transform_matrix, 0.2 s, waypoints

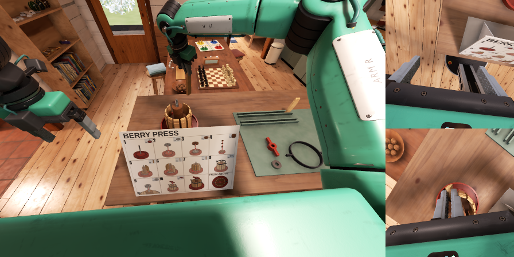R 693 -26 314, 24 -24 -94, -69 -72 1, 7. L 349 299 336, 0 0 -100, 1 -100 0, 110. Base. Camera 130 -4 617, 61 -5 -79, -8 -100 0
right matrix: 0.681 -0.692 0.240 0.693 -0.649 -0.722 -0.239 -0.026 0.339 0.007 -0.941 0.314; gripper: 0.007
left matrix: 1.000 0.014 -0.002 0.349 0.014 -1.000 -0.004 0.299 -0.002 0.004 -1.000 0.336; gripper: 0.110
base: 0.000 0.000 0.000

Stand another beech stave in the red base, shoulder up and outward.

right matrix: 0.518 -0.837 0.179 0.695 -0.785 -0.548 -0.288 0.026 0.339 0.009 -0.941 0.277; gripper: 0.000
left matrix: 1.000 0.014 -0.003 0.350 0.014 -1.000 -0.004 0.299 -0.003 0.004 -1.000 0.336
